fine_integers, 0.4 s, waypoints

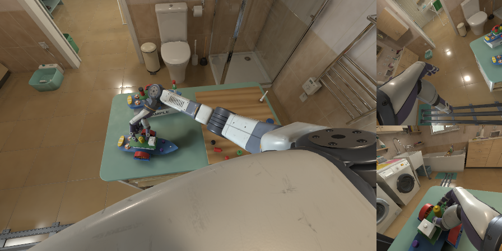R 456 65 96, -68 19 -71, 24 97 3, 17, tips 14 24 124, 15 70 126, 7 43 71, -10 41 61, -22 40 56. L 338 506 532, 0 0 -100, -100 0 0, 96, tips 15 12 123, 21 -106 124, 4 -106 125, -13 -107 122, -28 -104 102. Base. Head -23 60. Camera 111 -26 707, 46 -19 -87, -39 -92 0
45640,6475,9619,-2725,-23444,-1587,1730,1430,2386,12411,1548,6966,12551,671,4265,7072,-996,4075,6132,-2160,3969,5564,33764,50573,53166,-22209,22219,-6,9600,1502,1199,12308,2112,-10566,12424,395,-10620,12530,-1256,-10690,12154,-2815,-10438,10222,0,0,0,-4013,10484

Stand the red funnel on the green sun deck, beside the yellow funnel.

45096,5367,12271,-2279,-23565,-1929,2174,1515,2091,12413,1545,7271,12551,588,4340,7391,-996,4092,6431,-2172,3983,5795,33766,50576,53159,-22210,22219,-6,9600,1502,1199,12308,2112,-10566,12424,395,-10620,12530,-1256,-10690,12154,-2815,-10438,10222,2,12,0,-3991,10476
